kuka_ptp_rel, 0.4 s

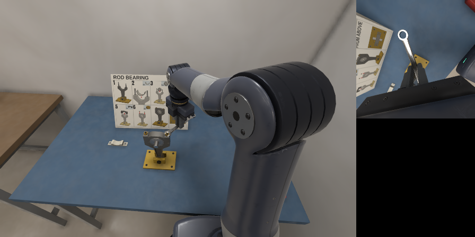R joints -23 25 82 0 73 69, 465 169 213, 0 -1 -100, -73 -69 0, 13. Torso joints 515. Base. Head 2 45. Camera 23 158 692, 70 3 -71, 4 -100 0

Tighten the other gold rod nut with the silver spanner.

PTP_REL {A1 0.69, A2 -2.83, A3 3.87, A4 0.01, A5 -1.01, A6 15.36}
GRIP(0.0)
